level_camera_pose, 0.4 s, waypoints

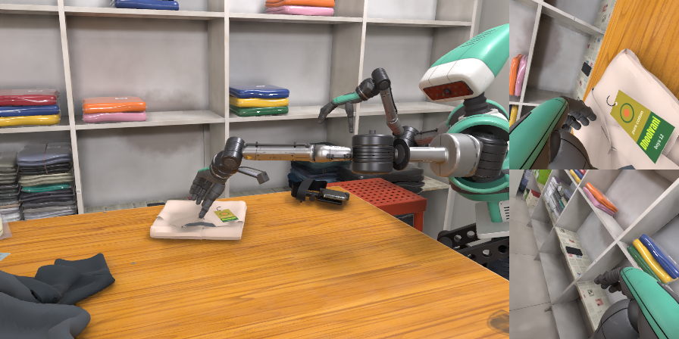R 297 281 1607, -18 98 9, -89 -20 40, 96, tips 15 -12 123, 21 106 124, 4 106 125, -13 107 122, -28 104 102. L -137 438 1165, -47 88 -5, 10 -1 -100, 75, tips 15 -2 124, 21 -92 125, 4 -92 126, -12 -93 122, -28 -94 107. Camera 484, 0 27 96, 100 -1 0
R574570652482598509411480540096t500500500i500500500m500500500r500500500l500500500 L466609541453588495510499400075t500500500i500500500m500500500r500500500l500500500

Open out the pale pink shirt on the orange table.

L466615541453588495510499400076l499500500
